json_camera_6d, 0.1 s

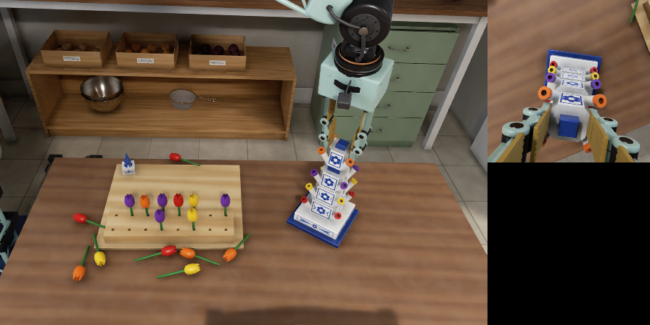R 228 -37 982, 5 64 76, -84 -39 38, 49. Base. Camera 870, 5 -75 -66
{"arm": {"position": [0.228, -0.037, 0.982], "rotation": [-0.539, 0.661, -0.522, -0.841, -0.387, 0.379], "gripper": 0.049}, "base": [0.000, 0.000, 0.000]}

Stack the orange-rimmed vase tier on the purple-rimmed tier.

{"arm": {"position": [0.228, -0.031, 0.989], "rotation": [-0.539, 0.661, -0.522, -0.841, -0.387, 0.379], "gripper": 0.041}, "base": [0.000, 0.000, 0.000]}
